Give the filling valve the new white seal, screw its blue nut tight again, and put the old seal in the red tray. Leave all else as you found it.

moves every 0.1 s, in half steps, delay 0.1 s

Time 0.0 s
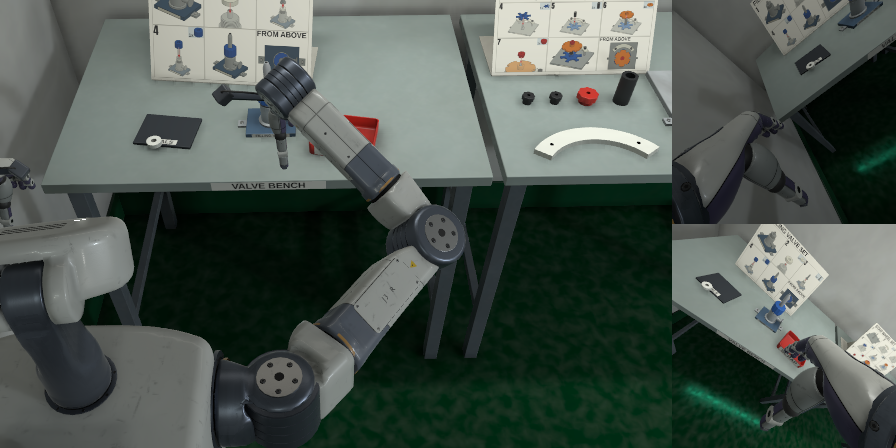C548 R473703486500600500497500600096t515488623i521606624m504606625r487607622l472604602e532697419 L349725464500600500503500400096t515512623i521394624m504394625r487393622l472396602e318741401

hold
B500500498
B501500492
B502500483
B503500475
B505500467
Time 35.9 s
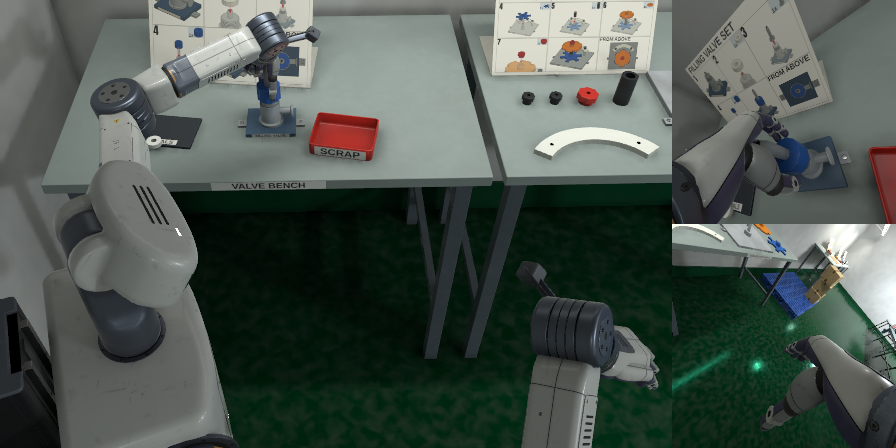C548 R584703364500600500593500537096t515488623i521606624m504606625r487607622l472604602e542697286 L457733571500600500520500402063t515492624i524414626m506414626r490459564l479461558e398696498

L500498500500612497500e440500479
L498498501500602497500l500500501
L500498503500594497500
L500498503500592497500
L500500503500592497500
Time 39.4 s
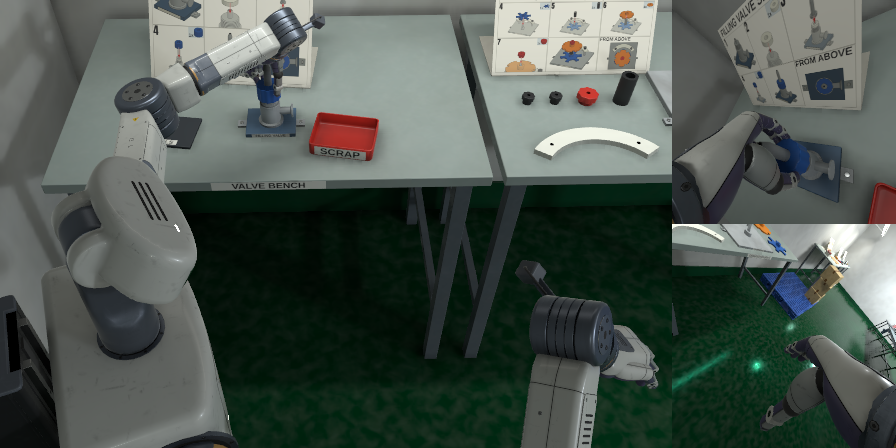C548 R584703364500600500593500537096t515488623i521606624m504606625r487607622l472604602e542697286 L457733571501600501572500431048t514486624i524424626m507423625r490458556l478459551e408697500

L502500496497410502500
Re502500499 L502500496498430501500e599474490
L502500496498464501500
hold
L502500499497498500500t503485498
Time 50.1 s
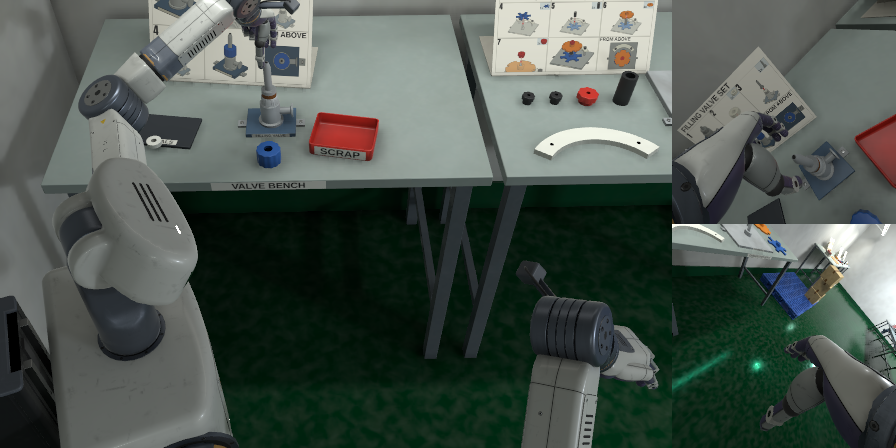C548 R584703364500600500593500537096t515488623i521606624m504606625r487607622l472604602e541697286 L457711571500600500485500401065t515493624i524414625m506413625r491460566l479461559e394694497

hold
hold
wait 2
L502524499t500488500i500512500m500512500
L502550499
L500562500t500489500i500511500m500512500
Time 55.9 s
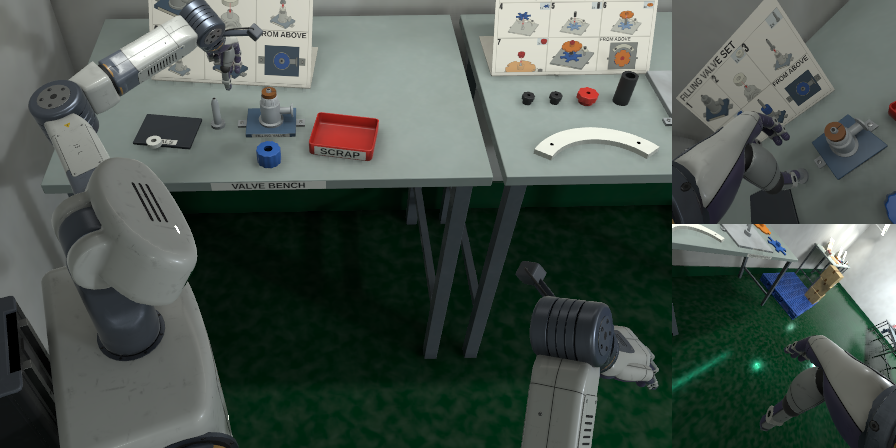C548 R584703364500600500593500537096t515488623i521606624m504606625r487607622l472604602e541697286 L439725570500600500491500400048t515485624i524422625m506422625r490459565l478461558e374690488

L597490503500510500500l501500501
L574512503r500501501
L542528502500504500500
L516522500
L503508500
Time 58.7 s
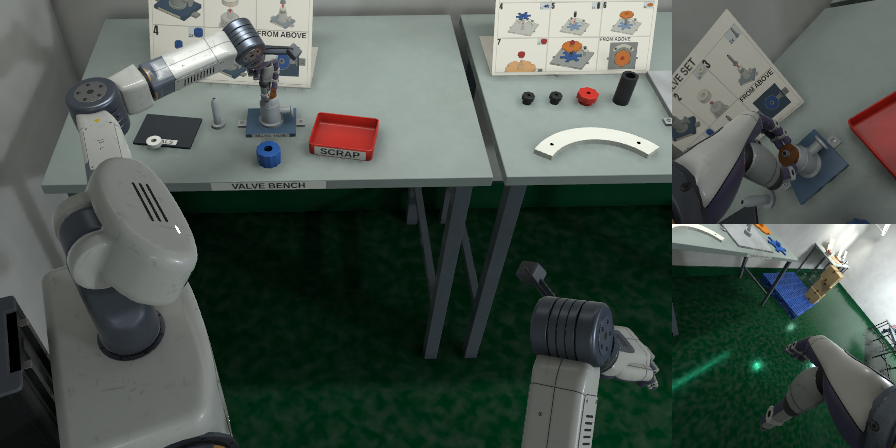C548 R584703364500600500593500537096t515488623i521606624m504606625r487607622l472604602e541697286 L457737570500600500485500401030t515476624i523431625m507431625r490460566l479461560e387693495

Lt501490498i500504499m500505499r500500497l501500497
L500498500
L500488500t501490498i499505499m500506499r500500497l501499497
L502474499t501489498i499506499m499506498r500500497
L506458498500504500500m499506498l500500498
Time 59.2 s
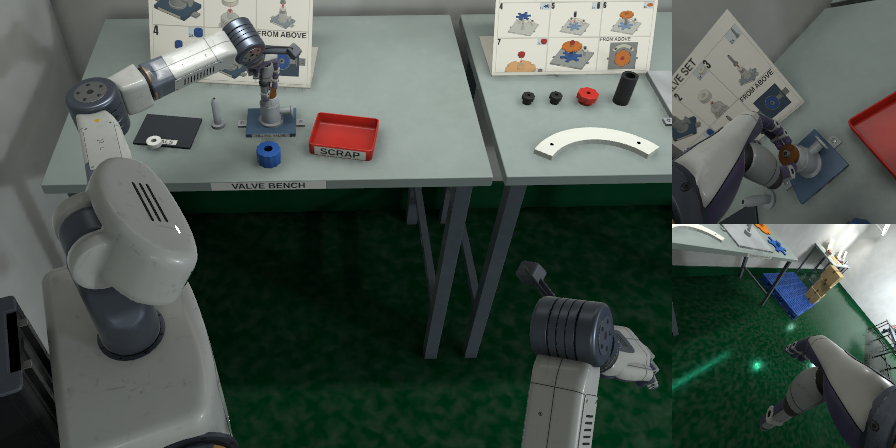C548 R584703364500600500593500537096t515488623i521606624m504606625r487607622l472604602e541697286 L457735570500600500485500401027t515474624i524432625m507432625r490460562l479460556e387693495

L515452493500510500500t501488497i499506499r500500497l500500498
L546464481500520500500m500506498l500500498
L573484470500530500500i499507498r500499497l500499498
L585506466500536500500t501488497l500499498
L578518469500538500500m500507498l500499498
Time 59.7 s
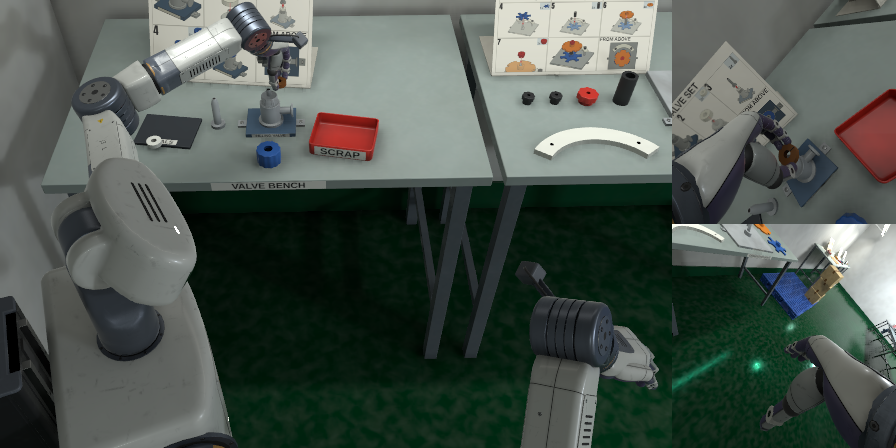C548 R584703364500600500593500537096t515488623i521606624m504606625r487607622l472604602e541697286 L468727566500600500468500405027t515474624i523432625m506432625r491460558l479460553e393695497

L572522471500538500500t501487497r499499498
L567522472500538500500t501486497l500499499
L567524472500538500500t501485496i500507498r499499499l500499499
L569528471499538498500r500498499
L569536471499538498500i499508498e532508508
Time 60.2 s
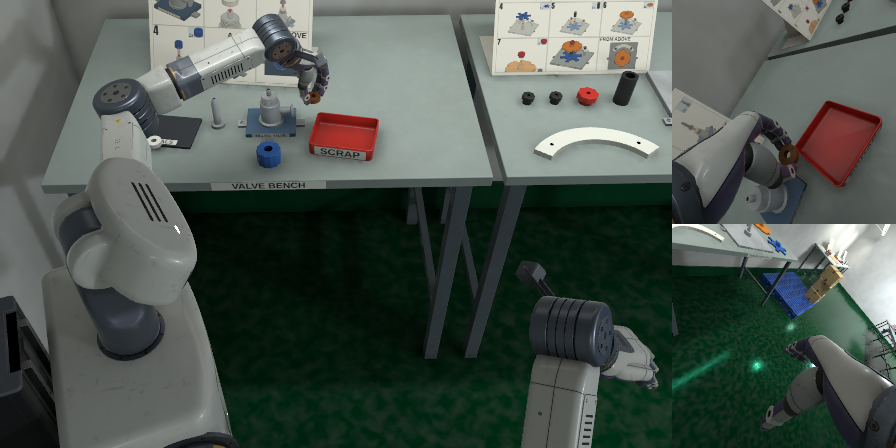C548 R584703364500600500593500537096t515488623i521606624m504606625r487607622l472604602e541697286 L487733558499600500438500422026t515474624i524432625m506433625r490458556l478458551e401698499

L564548475500538500500e533506507
L552566479502534499500
L534582485502526499500
L515572493500514500500
L506554498
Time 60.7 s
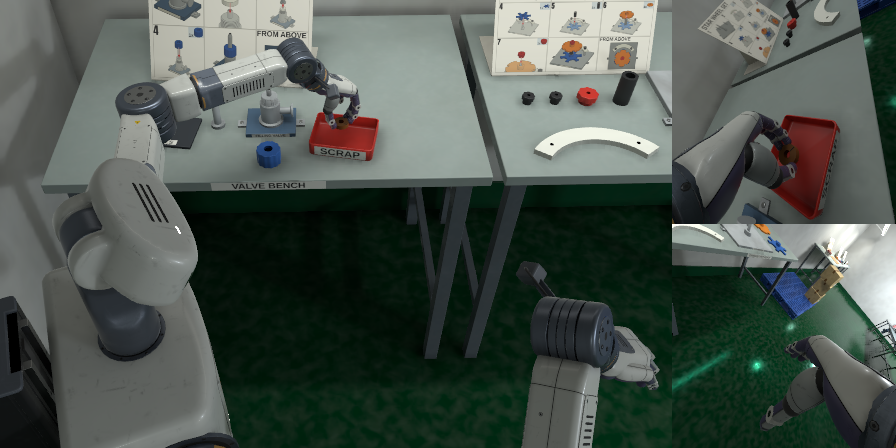C548 R584703364500600500593500537096t515488623i521606624m504606625r487607622l472604602e541697286 L500749553499600501418500443026t515474624i523432625m506433625r490457556l478458551e408701500

L500538500
L497530500
L497518500
L500506500
hold
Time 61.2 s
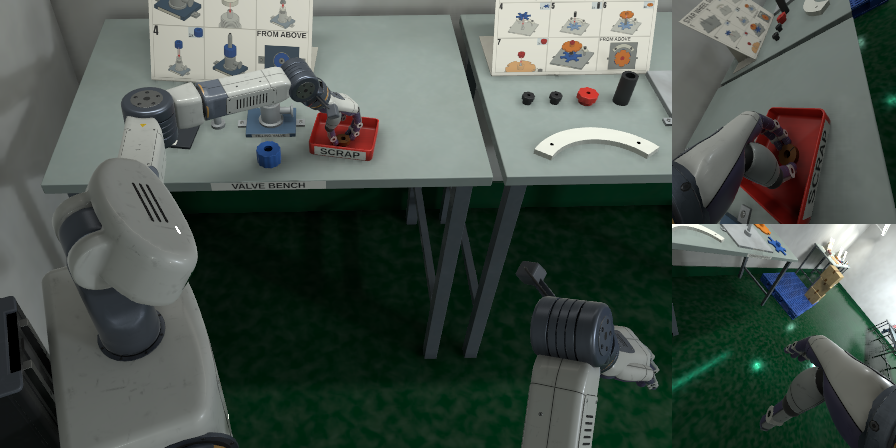C548 R584703364500600500593500537096t515488623i521606624m504606625r487607622l472604602e541697286 L500757553500600500417500444026t515474624i523432625m506433625r490457556l478458551e408702500

hold
Lt501489497i499506499m500506498
L500500500500498500500t500496499i500502499m500502499
L500498500500496500500t500501500i500499500m500499500
L500494500500496500500t500503500i500497500m500497500
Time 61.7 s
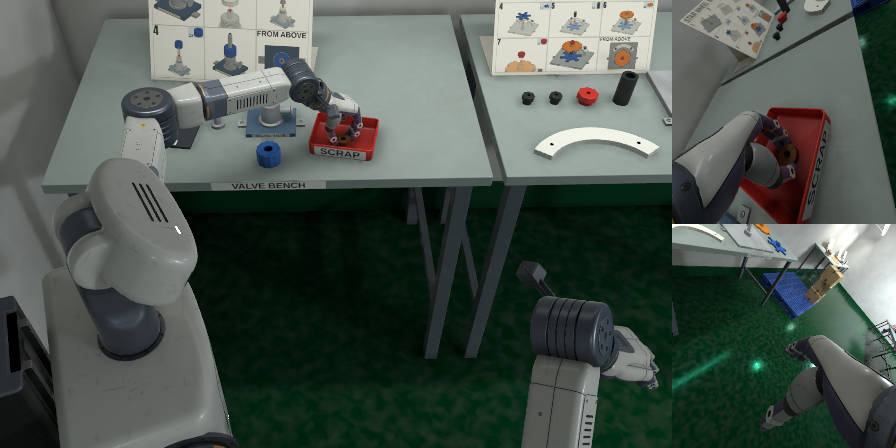C548 R584703364500600500593500537096t515488623i521606624m504606625r487607622l472604602e541697286 L501757553500600500418500442028t515475624i524431625m506432625r490457556l478458551e408702500

L498468501500496500500t500505500i500495500m500495500
L496440501500494500500t500507500i500493500m500493500r500502504l500502504
L479418499500488500500t500505500i500496500m500495500l500501503
L458416498500482500500r500502507l501502506
L426438497500476500500l500500503
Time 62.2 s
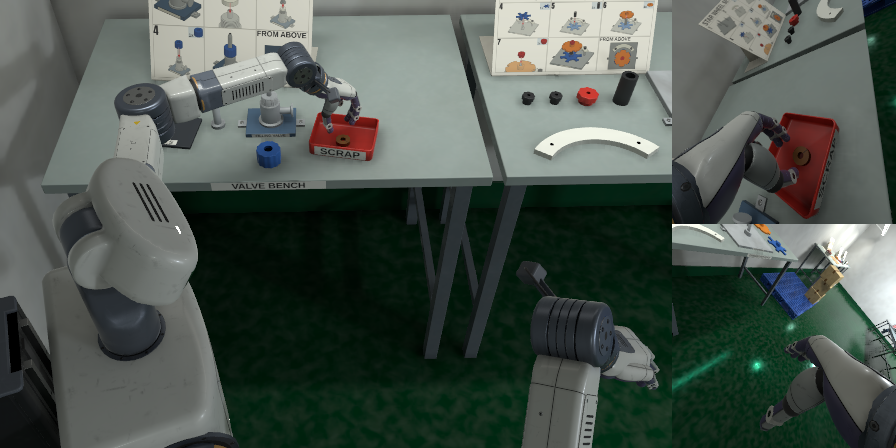C548 R584703364500600500593500537096t515488623i521606624m504606625r487607622l472604602e541697286 L498744553500600500422500437042t515482624i524425625m506425625r490459559l478459554e406700500

L403466497500472500500r500500504l500500503
L392490499500468500500r500500502l500500502
L389500498497466500500r500500502
L391504497498466501500r500500502
L389504498500464500500l501500501
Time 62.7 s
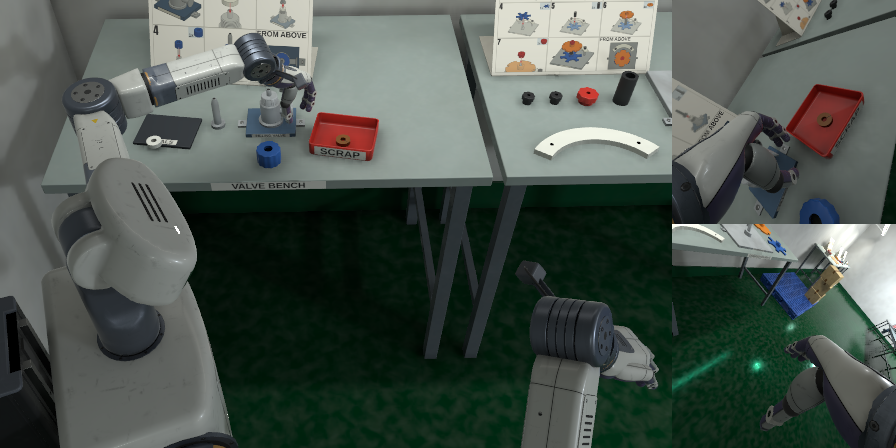C548 R584703364500600500593500537096t515488623i521606624m504606625r487607622l472604602e541697286 L469738552500600500446500416042t515482624i524425625m506425625r490459565l478460558e382691492

L392504496500462500500e429476459
L391504497498462501500l500501501e438484460
L394504498498462501500l500501501e441484458
L392504499498462501500
L392504499500462500500
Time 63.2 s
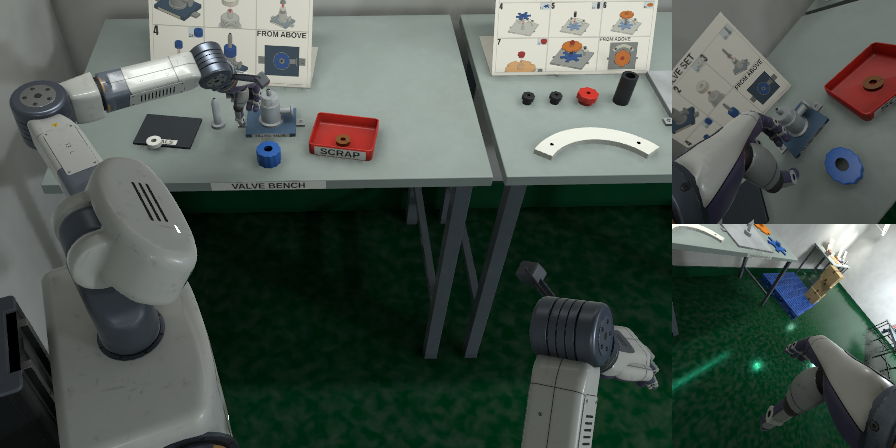C548 R584703364500600500593500537096t515488623i521606624m504606625r487607622l472604602e541697286 L440739551500600500477500403042t515482624i524425625m506425625r490459566l479461560e365686481

L392504499500462500500
L391502497500462500500
L391502497498464501500
L391504497498468501500e464488455
L391506497500470500500e463496453
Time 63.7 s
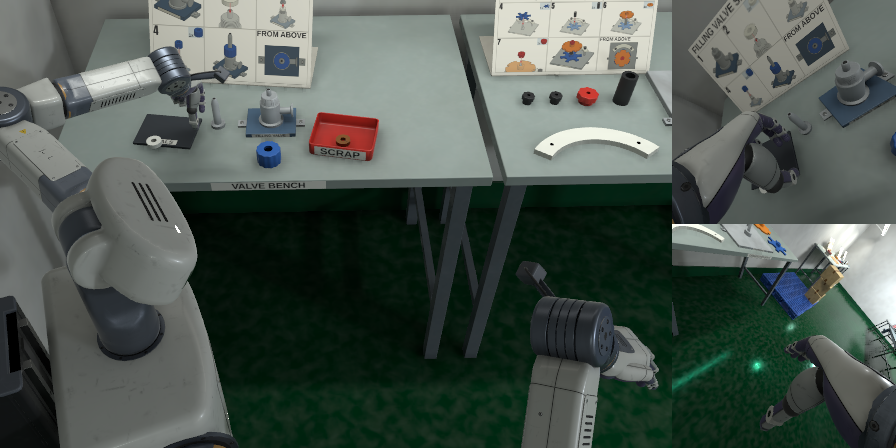C548 R584703364500600500593500537096t515488623i521606624m504606625r487607622l472604602e541697286 L412740550500600500510500401042t515482624i524425625m506425625r490459566l479461560e354681469

L392514499500472500500
L398524499500474500500
L428536499498482501500
L459540499501488502500
L483528501
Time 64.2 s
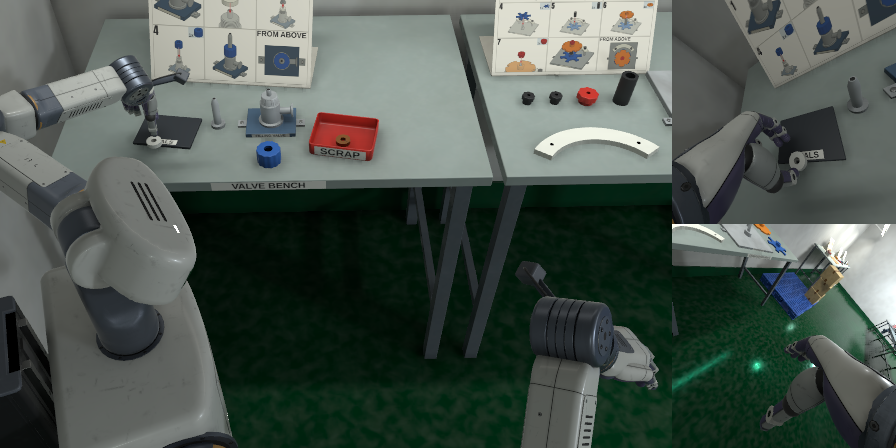C548 R584703364500600500593500537096t515488623i521606624m504606625r487607622l472604602e541697285 L391746550500600500529500404042t515482624i524425625m506425625r490459566l479461560e348680461

hold
L499500498
hold
hold
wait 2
L502518499497500500500t500503500i500497500m500497500
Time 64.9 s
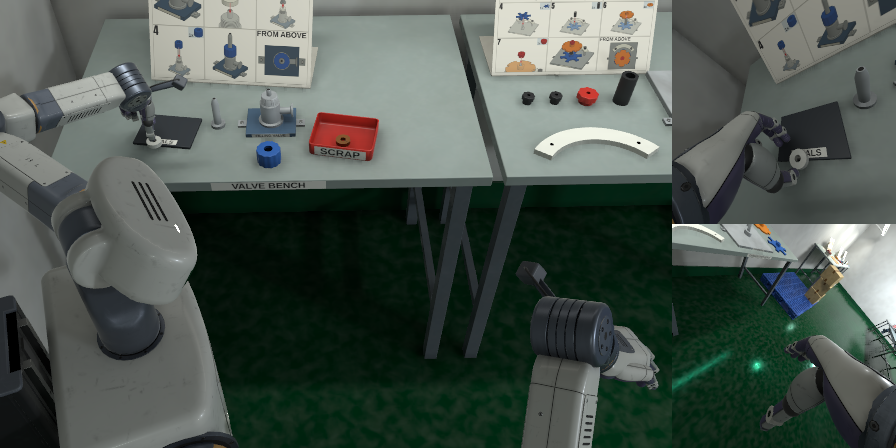C548 R584703364500600500593500537096t515488623i521606624m504606625r487607622l472604602e541697285 L389748550500600501530501405042t515482624i524425625m506425625r490459566l479461560e348681460

L503536498
L504544499
L503538500t500501500
L500522500
hold
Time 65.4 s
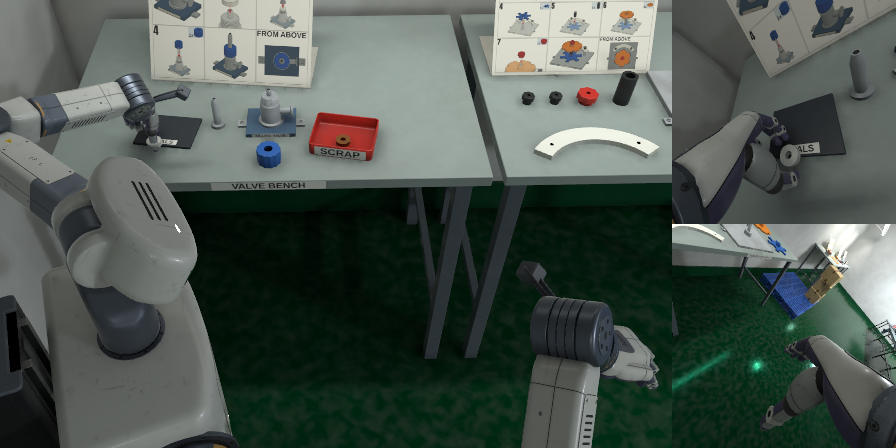C548 R584703364500600500593500537096t515488623i521606624m504606625r487607622l472604602e541697286 L390757550500600499530499405048t515485624i524422625m506422625r490459566l479461560e349682463

hold
hold
hold
Lt500488500i500511500m500511500
Lm500512500
Lt500492500i500507500m500509500
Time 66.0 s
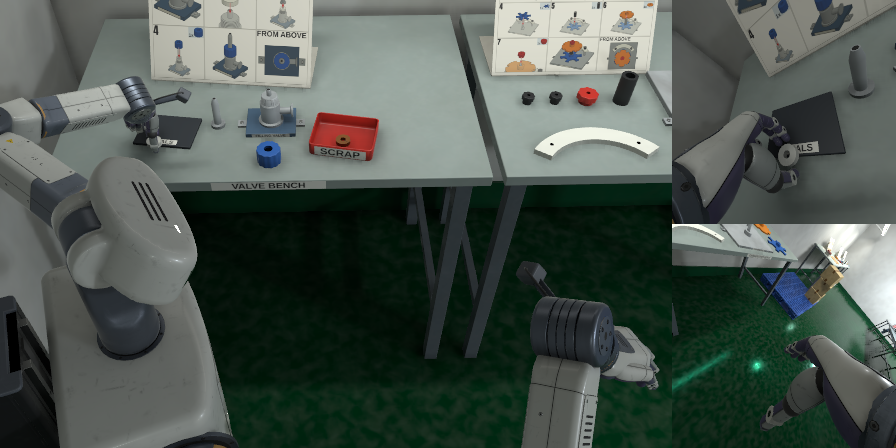C548 R584703364500600500593500537096t515488623i521606624m504606625r487607622l472604602e541697285 L390757550500600500530500405038t515480624i524427625m506425625r490459566l479461560e349682463

Lt501496499m500502499l500500499
Lt501491498i499503499m500502499r500500497l501500498
Lt501485496i499506498m500505498l501500497
L500498500t501487497i499507498m500506498r500500497
L500486500t501490498r500500497l501500497
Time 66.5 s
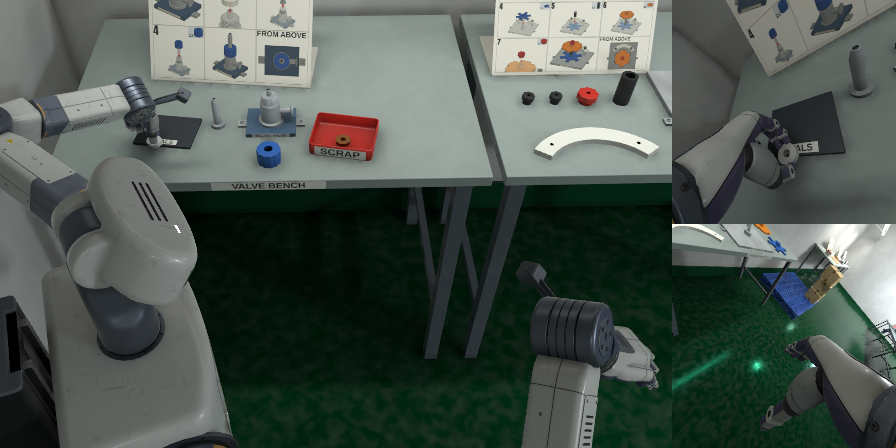C548 R584703364500600500593500537096t515488623i521606624m504606625r487607622l472604602e541697285 L390757550500600500530500405027t515473624i523431625m506431625r490459563l479461557e349682463

L508466504500502500500t500493499i500506499m500505499r500500497
L523446507500504500500l501499498e501498502
L546438512500508500500m500504499r500500497l500500498
L571440523500514500500t501490498i499506499l500500498
L589446529500518500500
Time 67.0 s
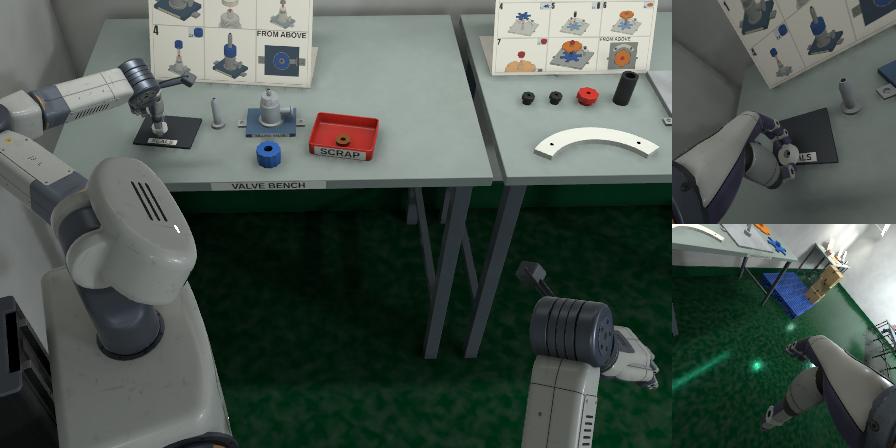C548 R584703363500600500593500537096t515488623i521606624m504606625r487607622l472604602e541697285 L399744552500600500524500403027t515474624i524432625m506432625r490460559l479461554e351681465

L598454530500518500500m500504499r500499498l500499498
L600458530500520500500
L600460530500520500500
L600460530500522500500r499499499l500499499
L600462530500522500500e561524554
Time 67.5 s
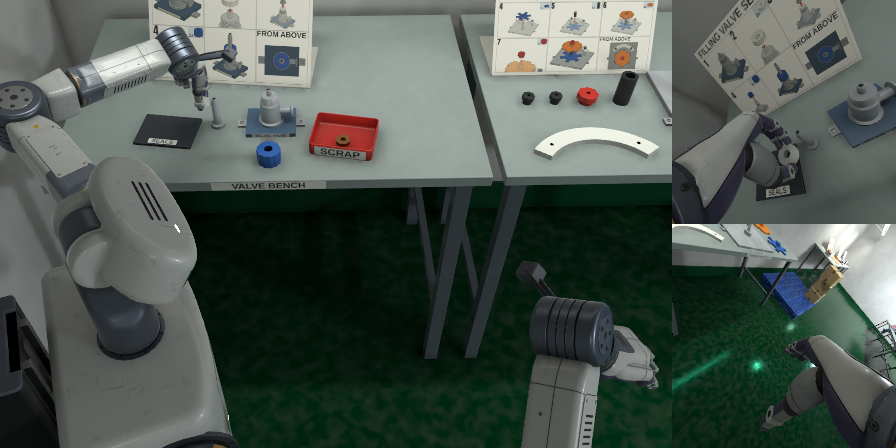C548 R584703364500600500593500537096t515488623i521606624m504606625r487607622l472604602e541697286 L425732560500600499506499400027t515474624i524432625m506431625r490459557l479460552e364683480

L600462530502520499500e565530553
L600462530502520499500r500499499l500499500e572532553
L599472531500518500500
L600492530500516500500
L580518524502512499500t501489497
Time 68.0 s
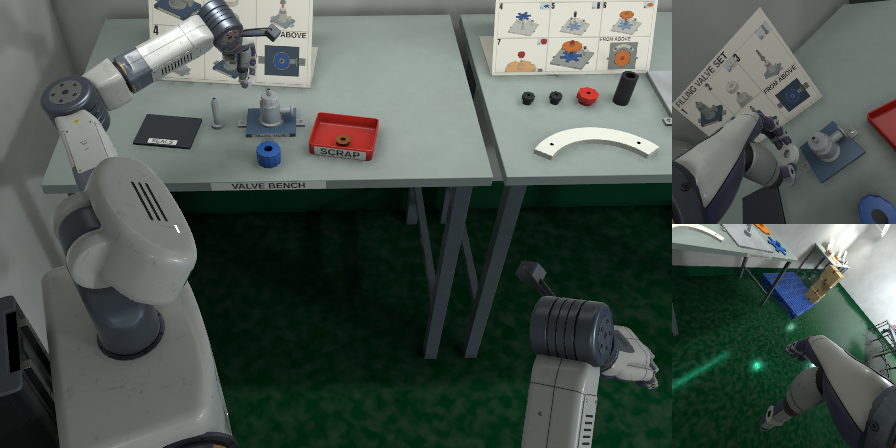C548 R584703364500600500593500537096t515488623i521606624m504606625r487607622l472604602e541697286 L451725569500600499489499401027t515474624i524432625m506431625r490457556l478458551e384691493

L547540514503508500500t501487497i499507499m500505499
L515538506503504500500t502485496m499506498
L503520500t501488497
Lt501490498i499506499m500505499
Lm500504499
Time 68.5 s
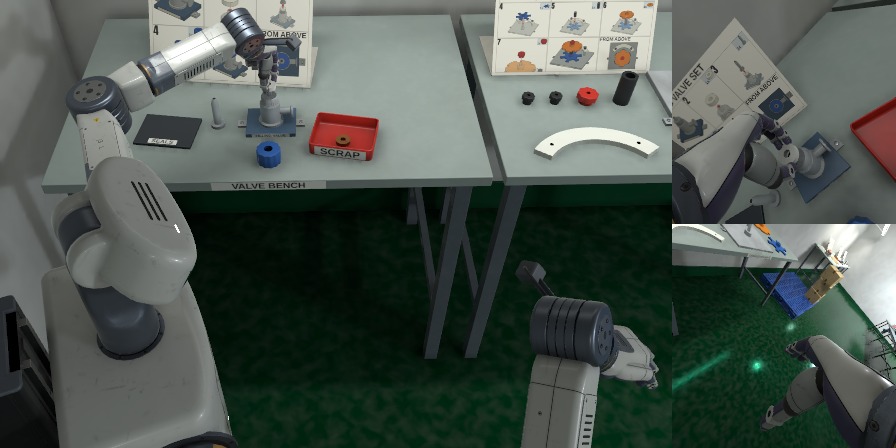C548 R584703364500600500593500537096t515488623i521606624m504606625r487607622l472604602e541697286 L457731570500600500485500401027t515473624i524431626m506432625r490457556l478458551e388693495

hold
Li499506498
hold
hold
L500500500
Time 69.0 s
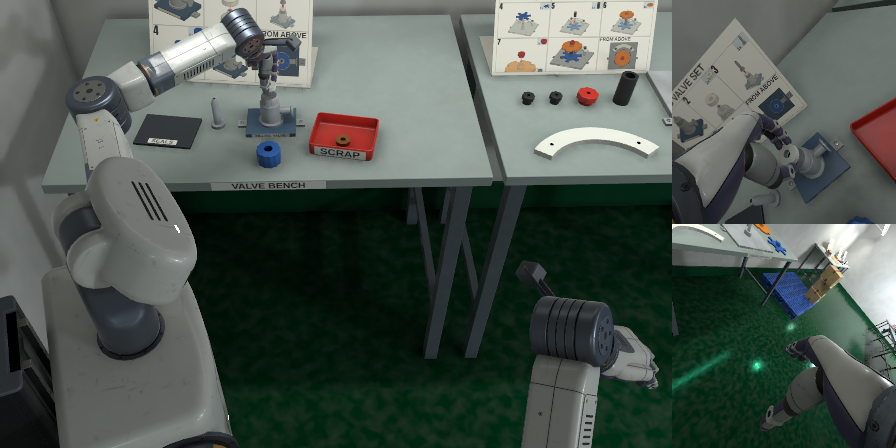C548 R584703364500600500593500537096t515488623i521606624m504606625r487607622l472604602e541697286 L457731570500600500485500401027t515474624i523432625m506432625r490457556l478458551e388693495

L500502500
L499504498
L499506498
L497508500
L500510500
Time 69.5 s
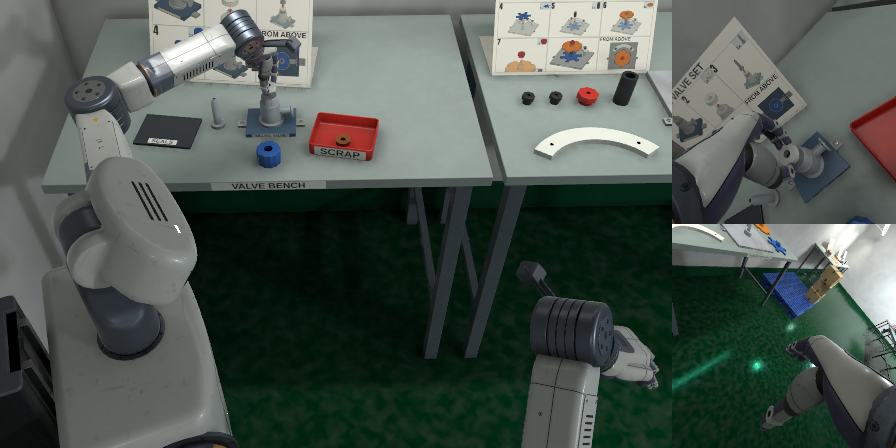C548 R584703364500600500593500537096t515488623i521606624m504606625r487607622l472604602e541697286 L457733570500600500485500401027t515474624i523432625m506432625r490457556l478458551e387693495

L500510500
L500510500
L500510500
L500510500
L500510500
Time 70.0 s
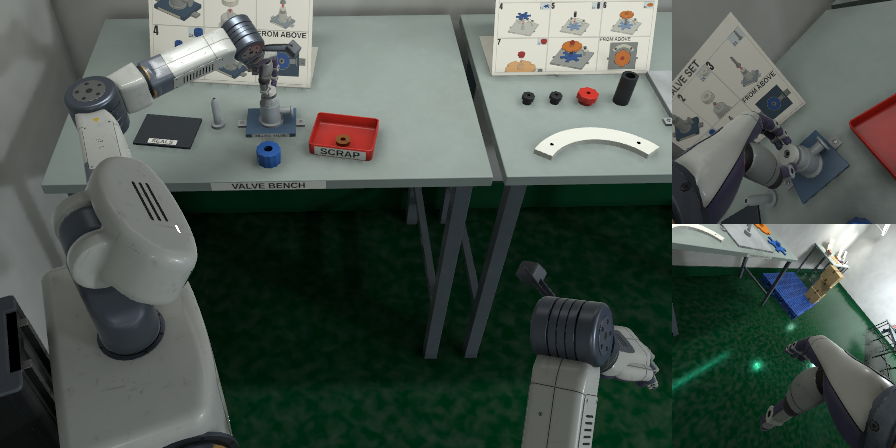C548 R584703364500600500593500537096t515488623i521606624m504606625r487607622l472604602e541697286 L457735570500600500485500401027t515474624i523432625m506432625r490457556l478458551e387693495

L500510500
L500510500
L500508500
hold
Lt501488497i499507498m500505498
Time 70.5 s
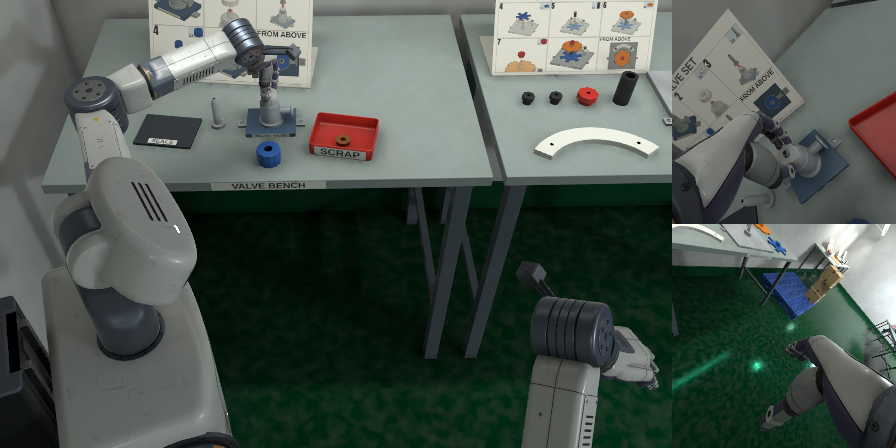C548 R584703364500600500593500537096t515488623i521606624m504606625r487607622l472604602e541697286 L457737570500600500485500401027t515474624i523432625m506432625r490457556l478458551e387693495

Lt501487496i499508498m500506498
Lt501485496
L500500500
hold
Li499508498
hold
L500502500t501491498i500505499m500504499
L500504500500498500500t500499500i500501500m500501500
Lt500502500i500498500m500498500
L500504500498496501500t500504500i500496500m500496500
L498494501t500506500i500494500m500494500r500501501l500501501
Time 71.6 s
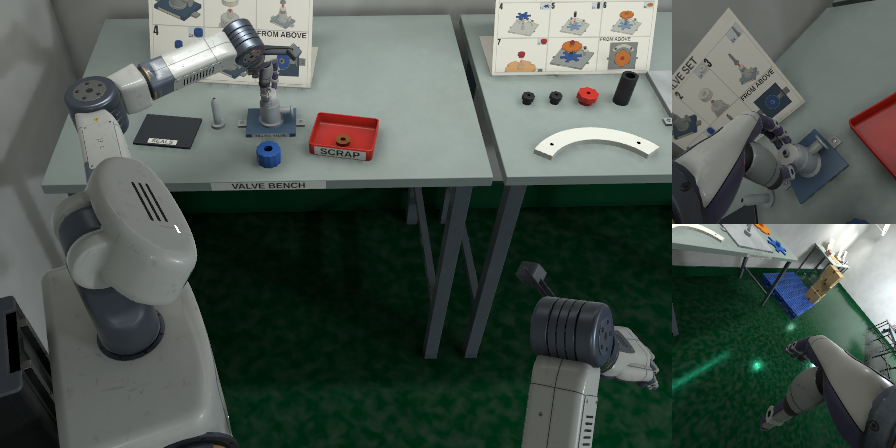C548 R584703364500600500593500537096t515488623i521606624m504606625r487607622l472604602e541697286 L457737570500600500486500401030t514475624i524430625m506430625r490457556l478458551e387693495

L497466500500498500500t500506500i500494500r500503503l500500503
L482446499500496500500i500498500r500502506l500501503
L450448498500492500500l501502506
L420464499500488500500i500501500r500500503
L403486500500486500500t501500500r500500502l500500503
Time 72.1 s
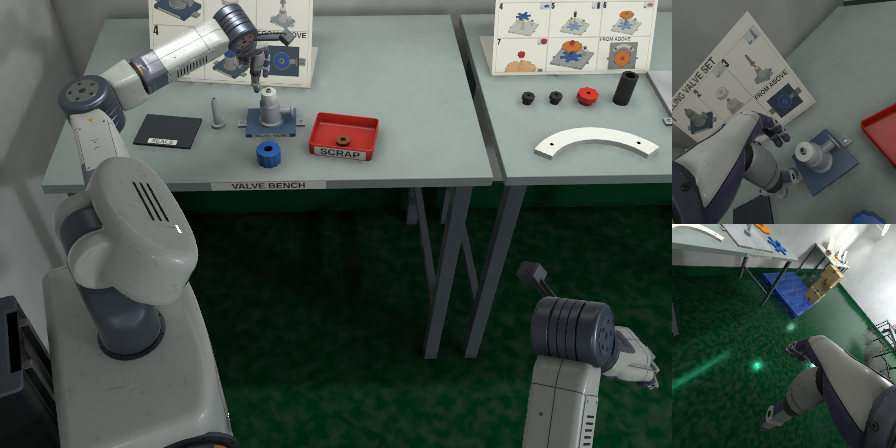C548 R584703364500600500593500537096t515488623i521606624m504606625r487607622l472604602e541697286 L450728570499600500491500400041t514481624i524425625m506425625r490460562l478460556e385692494

L402508499499486498500r500500502l500500502
L402524499500486500500r500500502
L420534499500488500500r500500502
L448540498500490500500r500500502l501500501
L474536500e488500492
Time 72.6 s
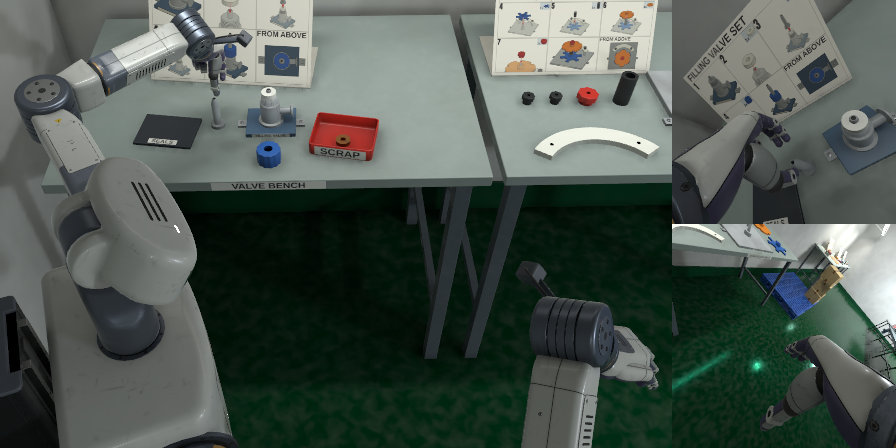C548 R584703364500600500593500537096t515488623i521606624m504606625r487607622l472604602e541697286 L427732570500600500503500400041t515481624i524425625m506425625r490460565l478461559e370685485

L490520500e496504498
L498506501e500502500
Le500500500
hold
hold
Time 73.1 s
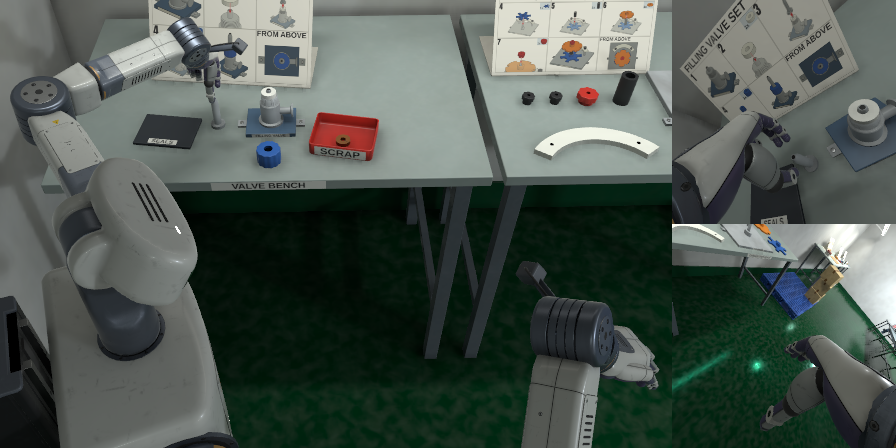C548 R584703364500600500593500537096t515488623i521606624m504606625r487607622l472604602e541697286 L425736570500600500505500400041t515481624i524425625m506425625r490460566l479461560e368685484

hold
hold
L500528500t500497500i500503500m500503500
L499556498i500501500m500501500
L499566498t500492499i500503500m500504499r500500499l500500498
L500558500t500499500i500500501m500501500r500500501l500501500
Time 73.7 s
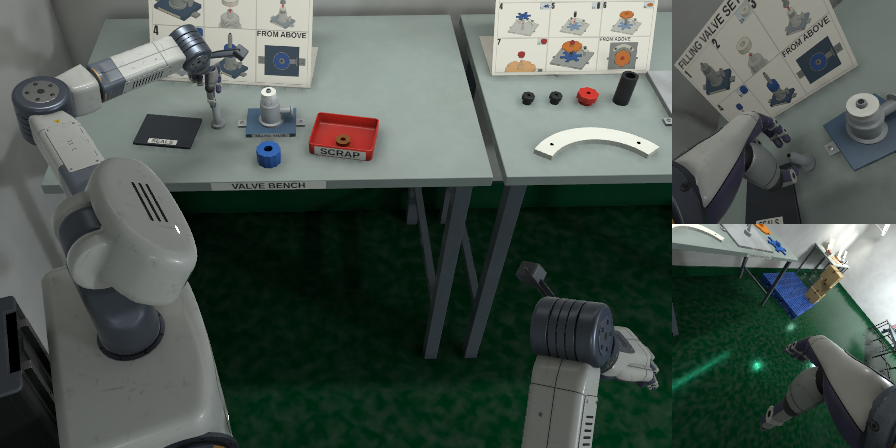C548 R584703364500600500593500537096t515488623i521606624m504606625r487607622l472604602e541697286 L425743569500600500505500400037t515479624i524427625m506427625r490460566l479461560e369685484

L500550500t500494499i500503500m500504499r500500499l500500499
L500540500t500500501i500501500m501500500r500500501l500500501
L500522500t500493499i500504499m500503499r500499498l500500499
L500508500t500500501i500502500m500500501r500500501l500500501
Lt500503500i500500501
